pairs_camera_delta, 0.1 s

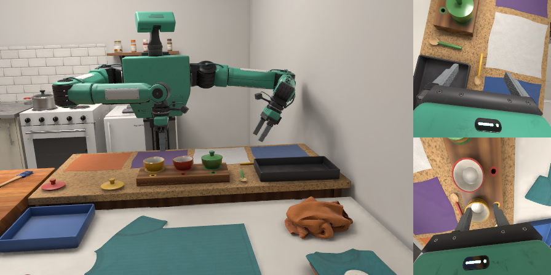R -168 33 1387, 3 97 23, 5 23 -97, 50. L 220 -10 1520, -48 86 18, -5 -24 97, 110. Base. Camera 503, -3 -97 -25

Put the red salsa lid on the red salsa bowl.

R: position x=-53 y=+7 z=-8 rotation rx=+0.2 ry=+0.0 rz=+0.2 | L: position x=+0 y=+0 z=+0 | base forward=+0 left=+0 turn_left=+0.0
